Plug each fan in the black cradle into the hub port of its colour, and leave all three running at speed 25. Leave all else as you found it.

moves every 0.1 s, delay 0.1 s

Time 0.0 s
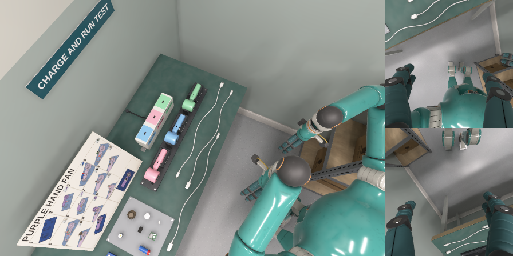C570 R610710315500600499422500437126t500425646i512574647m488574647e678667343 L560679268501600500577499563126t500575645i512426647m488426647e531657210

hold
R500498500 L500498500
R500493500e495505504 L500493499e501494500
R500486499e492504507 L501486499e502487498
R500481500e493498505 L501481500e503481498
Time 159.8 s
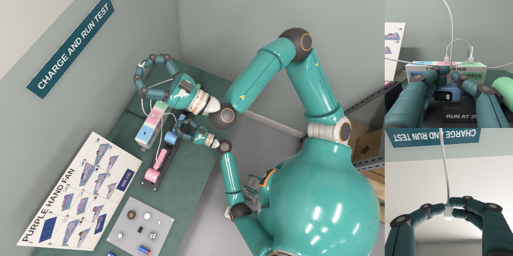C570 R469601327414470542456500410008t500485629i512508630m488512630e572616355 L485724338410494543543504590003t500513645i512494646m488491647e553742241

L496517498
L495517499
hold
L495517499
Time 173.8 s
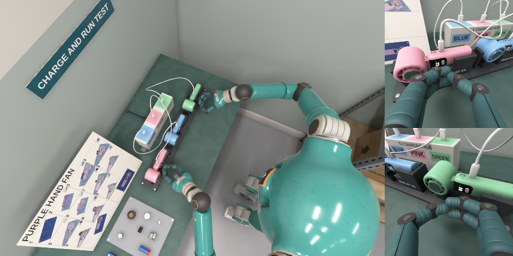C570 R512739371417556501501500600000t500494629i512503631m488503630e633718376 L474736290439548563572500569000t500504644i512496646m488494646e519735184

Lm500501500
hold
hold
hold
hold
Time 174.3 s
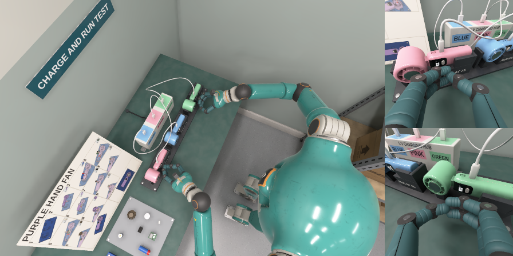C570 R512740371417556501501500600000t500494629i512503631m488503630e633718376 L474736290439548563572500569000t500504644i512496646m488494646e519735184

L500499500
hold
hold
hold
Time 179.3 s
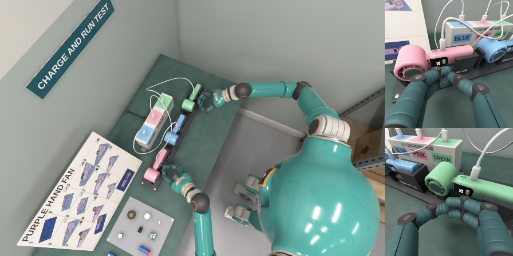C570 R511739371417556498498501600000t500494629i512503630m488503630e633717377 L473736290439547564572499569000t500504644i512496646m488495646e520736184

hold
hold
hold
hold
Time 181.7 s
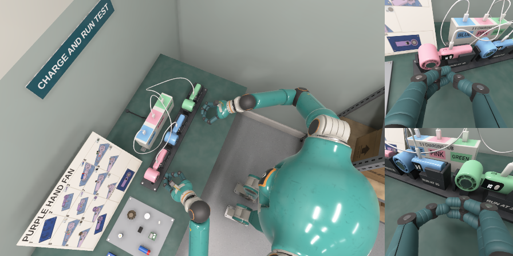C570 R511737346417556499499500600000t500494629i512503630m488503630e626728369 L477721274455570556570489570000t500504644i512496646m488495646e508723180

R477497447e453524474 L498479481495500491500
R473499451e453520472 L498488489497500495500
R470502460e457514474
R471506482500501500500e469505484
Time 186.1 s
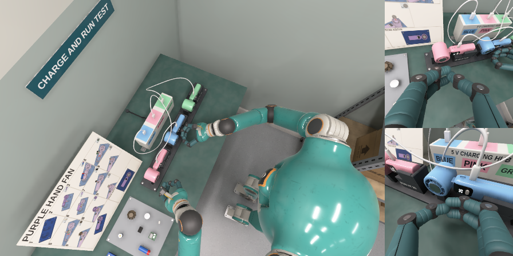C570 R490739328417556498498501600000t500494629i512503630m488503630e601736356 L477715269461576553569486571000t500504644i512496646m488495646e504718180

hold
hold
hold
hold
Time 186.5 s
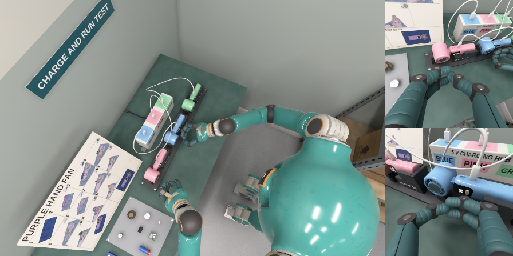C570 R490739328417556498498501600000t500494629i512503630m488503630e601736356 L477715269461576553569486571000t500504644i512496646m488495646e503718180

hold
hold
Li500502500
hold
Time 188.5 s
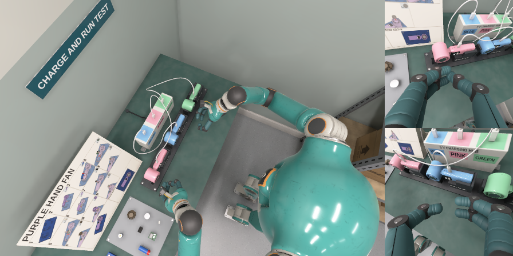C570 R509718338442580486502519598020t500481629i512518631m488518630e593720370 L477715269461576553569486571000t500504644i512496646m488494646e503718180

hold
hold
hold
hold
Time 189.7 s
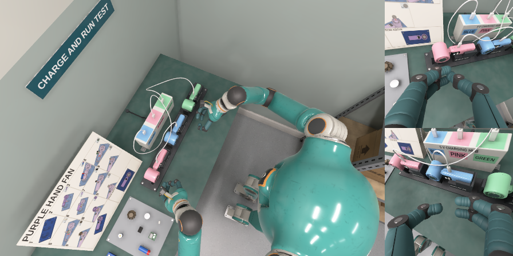C570 R509718338442580486502518598020t500481629i512518631m488518630e593720371 L477715269461576553569486571000t500504644i512496646m488494646e503718180

hold
hold
hold
hold
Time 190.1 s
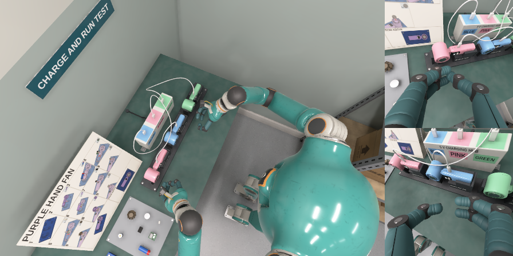C570 R509718338442580486502518598020t500481629i512518631m488518630e593720371 L477715269461576553569486571000t500504644i512496646m488494646e503718180

hold
hold
hold
hold
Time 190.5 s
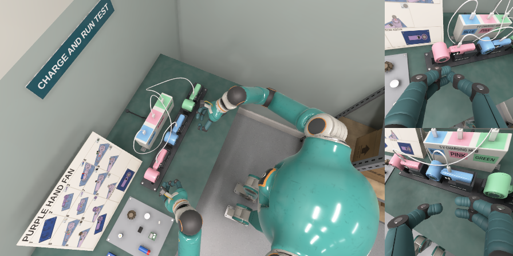C570 R509718338442580486502518598020t500481629i512518631m488518630e593720371 L477715269461576553569486571000t500504644i512496646m488494646e503718180

hold
hold
hold
Li500501500
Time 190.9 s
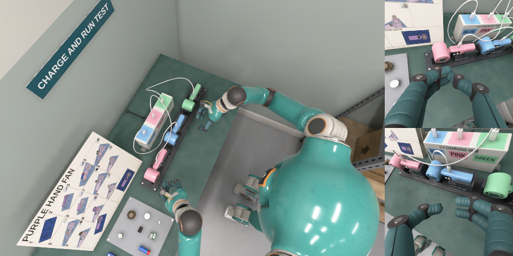C570 R509718338442580486502518598020t500481629i512518631m488518630e593720371 L477715269461576553569486571000t500504644i512496646m488494646e503718180

Lt500504500i500496500m500497500
Lt500513501i500488501m500490501
Lt500518501i500483501m500486501
Lm500488501
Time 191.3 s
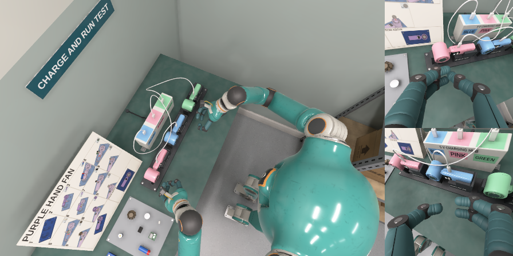C570 R509718338442580486502518598020t500481629i512518631m488518630e593720371 L477715269461576553569486571004t500511645i512491647m488490646e503718180

Li500491500m500492500
hold
hold
Lt500499500i500500499
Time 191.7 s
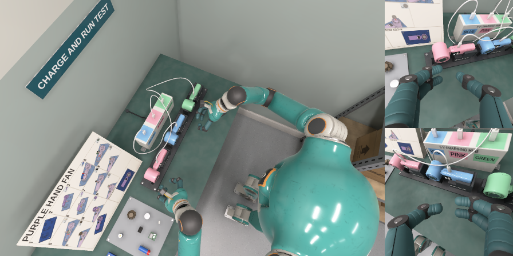C570 R509718338442580486502518598020t500481629i512518631m488518630e593720371 L477715269461576553569486571026t500522645i512479647m488480646e503718180

hold
hold
hold
hold
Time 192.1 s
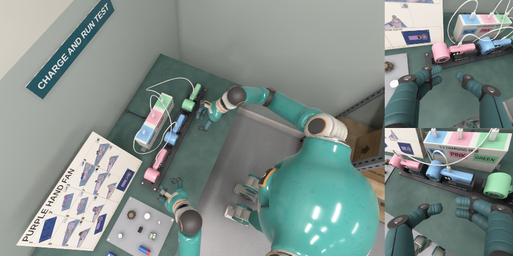C570 R509718338442580486502518598020t500481629i512518631m488518630e593720371 L477715269461576553569486571025t500521645i512480646m488479646e503718180

hold
hold
hold
hold
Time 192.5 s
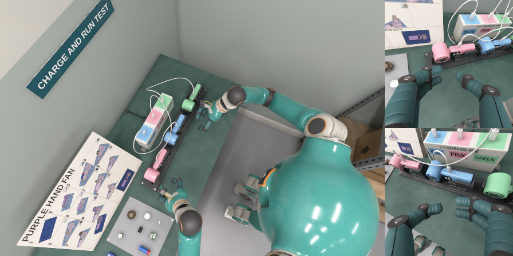C570 R509718338442580486502518598020t500481629i512518631m488518630e593720371 L477715269461576553569486571025t500521645i512480646m488479646e503718180

hold
hold
hold
hold
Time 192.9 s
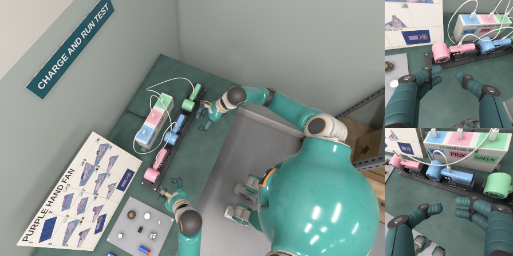C570 R509718338442580486502518598020t500481629i512518631m488518630e593720371 L477715269461576553569486571025t500521645i512480646m488479646e503718180

hold
hold
hold
hold
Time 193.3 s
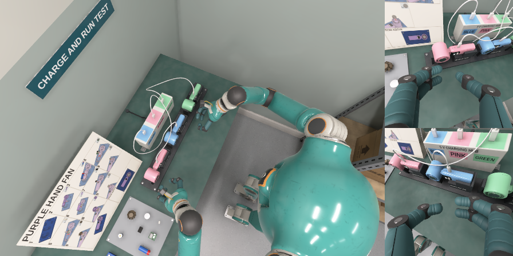C570 R509718338442580486502518598020t500481629i512518631m488518630e593720371 L477715269461576553569486571025t500521645i512480646m488479646e503718180

hold
hold
hold
hold
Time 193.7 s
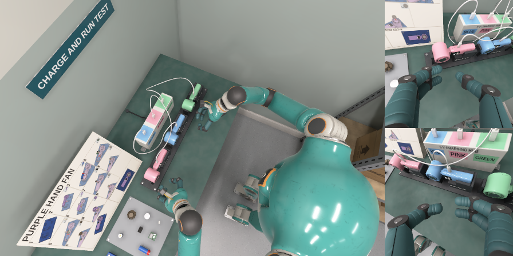C570 R509718338442580486502518598020t500481629i512518631m488518630e593720371 L477715269461576553569486571025t500521645i512480646m488479646e503718180

hold
hold
hold
hold
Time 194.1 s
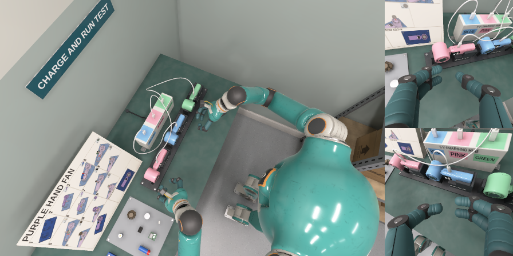C570 R509718338442580486502518598020t500481629i512518631m488518630e593720371 L477715269461576553569486571025t500521645i512480646m488479646e503718180

hold
hold
hold
hold
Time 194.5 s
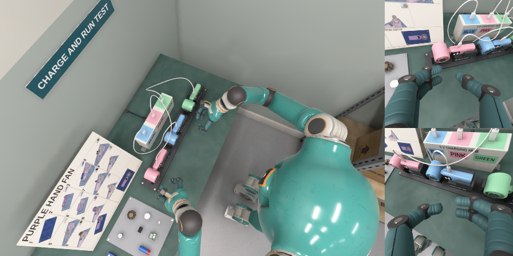C570 R509718338442580486502518598020t500481629i512518631m488518630e593720371 L477715269461576553569486571025t500521645i512480646m488479646e503718180

hold
hold
hold
hold
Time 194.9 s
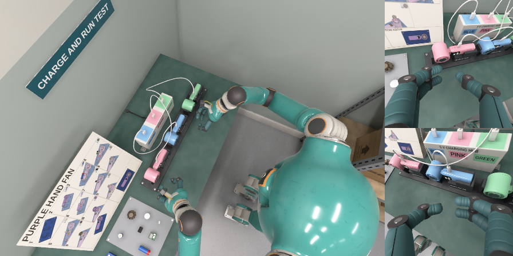C570 R509718338442580486502518598020t500481629i512518631m488518630e593720371 L477715269461576553569486571025t500521645i512480646m488479646e503718180

hold
hold
hold
hold
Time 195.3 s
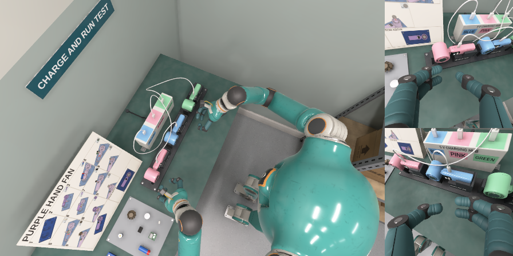C570 R509718338442580486502518598020t500481629i512518631m488518630e593720371 L477715269461576553569486571025t500521645i512480646m488479646e503718180

hold
hold
hold
hold
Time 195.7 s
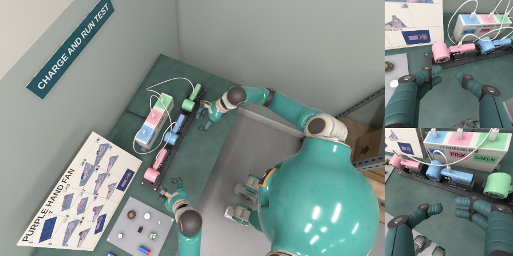C570 R509718338442580486502518598020t500481629i512518631m488518630e593720371 L477715269461576553569486571025t500521645i512480646m488479646e503718180

hold
hold
hold
hold
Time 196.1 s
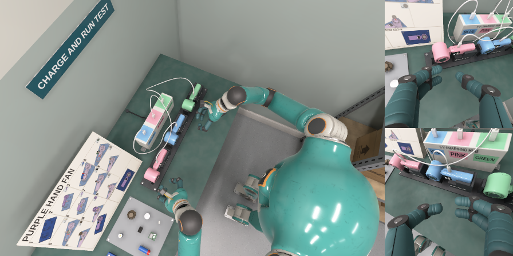C570 R509718338442580486502518598020t500481629i512518631m488518630e593720371 L477715269461576553569486571025t500521645i512480646m488479646e503718180

hold
hold
hold
hold
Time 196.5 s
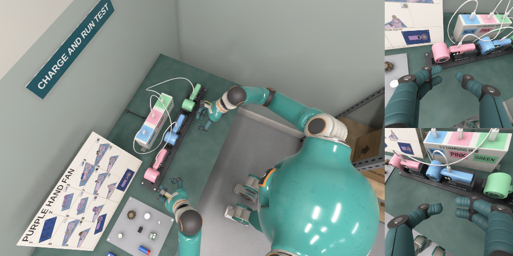C570 R509718338442580486502518598020t500481629i512518631m488518630e593720371 L477715269461576553569486571025t500521645i512480646m488479646e503718180

hold
hold
hold
hold
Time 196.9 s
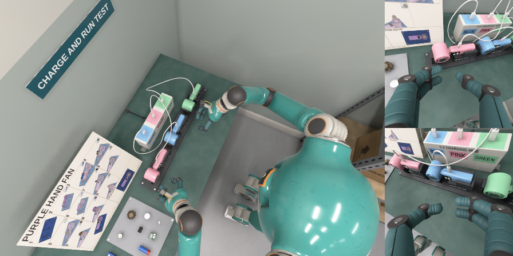C570 R509718338442580486502518598020t500481629i512518631m488518630e593720371 L477715269461576553569486571025t500521645i512480646m488479646e503718180

hold
hold
hold
hold
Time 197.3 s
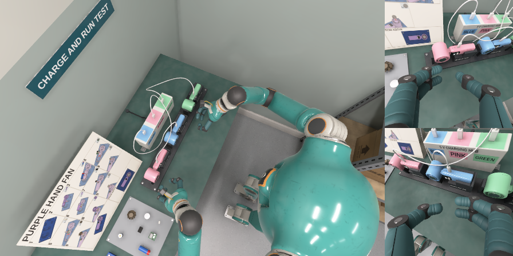C570 R509718338442580486502518598020t500481629i512518631m488518630e593720371 L477715269461576553569486571025t500521645i512480646m488479646e503718180

hold
hold
hold
hold
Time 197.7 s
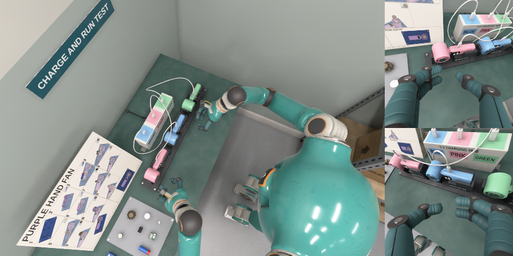C570 R509718338442580486502518598020t500481629i512518631m488518630e593720371 L477715269461576553569486571025t500521645i512480646m488479646e503718180

done
